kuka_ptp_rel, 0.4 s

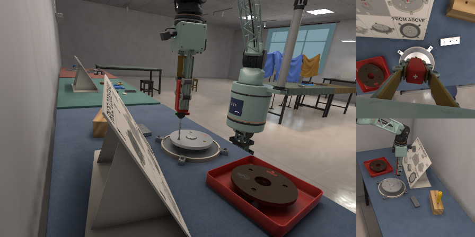R joints -27 50 72 0 58 42, 871 439 191, -1 0 -100, -25 -97 0, 41. Torso joints 157. Camera 1217 1007 336, -49 -82 -30, -87 49 8

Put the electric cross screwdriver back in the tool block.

PTP_REL {A1 1.52, A2 -1.03, A3 -3.18, A4 0.00, A5 4.29, A6 -2.45}
GRIP(29.0)
